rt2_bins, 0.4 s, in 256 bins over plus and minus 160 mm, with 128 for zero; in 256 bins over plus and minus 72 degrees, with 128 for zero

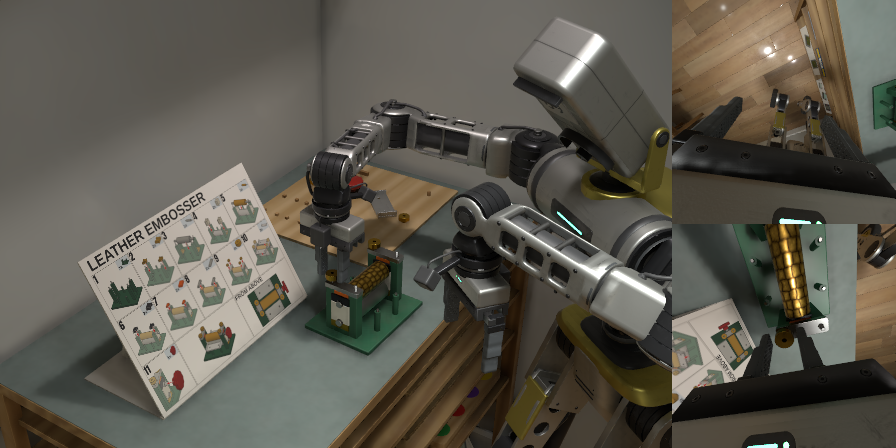R 439 -239 136, 0 0 -100, -57 82 0, 34. L 369 164 264, 0 0 -100, 0 -100 0, 110. Base. Camera 862 1045 1045, -27 -81 -51, -95 32 -1

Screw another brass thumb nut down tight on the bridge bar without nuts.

0 128 128 128 128 128 126 255 128 128 128 128 128 128 0 128 128 128
